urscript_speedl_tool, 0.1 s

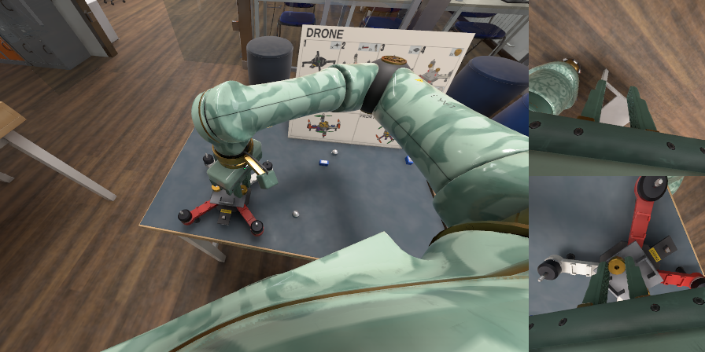R -54 372 206, 0 100 -1, -54 -1 -84, 24. L -606 317 78, 0 100 0, -37 0 93, 31. Base. Head -20 57. Camera 439, 0 84 54, 100 0 0

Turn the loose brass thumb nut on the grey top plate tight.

speedl(in_tool([0.000, 0.000, 0.000, 0.00, 0.00, 2.21]), a=5) # right
rq_move(213) # right
speedl(in_tool([0.000, 0.000, 0.000, 0.00, 0.00, 0.00]), a=5) # left
rq_move(183) # left
set_base([0.000, 0.000, 0.00])
set_head([0.00, 0.00])
